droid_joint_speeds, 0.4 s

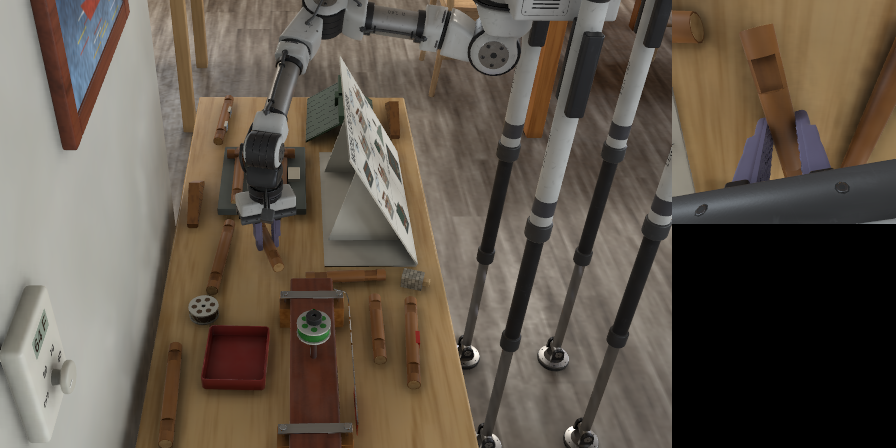R joints 14 99 -113 93 98 -67 -32, 713 258 44, 0 0 -100, 95 30 0, 22. Torso joints 681. Base. Camera 655 1507 1094, -5 -78 -63, -100 4 3

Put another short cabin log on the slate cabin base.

[0.47, 0.17, 0.11, 0.35, 0.04, -0.03, -1.16, 1.00, 0.001, 0.000, 0.000, 0.000]
